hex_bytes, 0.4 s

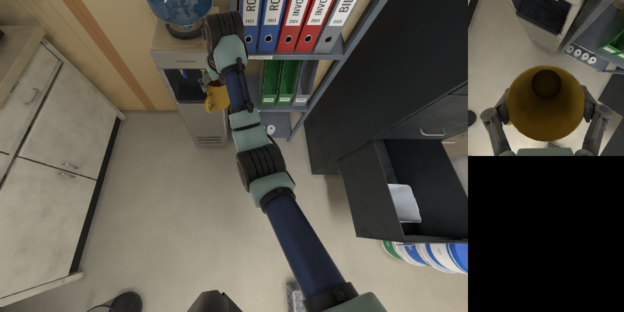R -59 464 454, -16 94 31, 88 0 47, 87. Base. Head -50 69. Camera 1493, 0 93 36, 100 0 0

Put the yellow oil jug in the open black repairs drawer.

80080080080080080030E4293F181C800800
